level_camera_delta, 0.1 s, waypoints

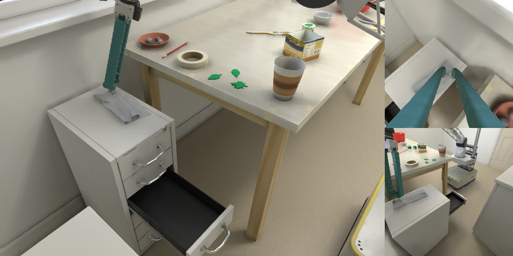R -314 552 958, -34 94 2, 9 1 100, 30. Camera 1248, -1 64 77, 100 1 0

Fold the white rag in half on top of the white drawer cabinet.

R508493478499517495500
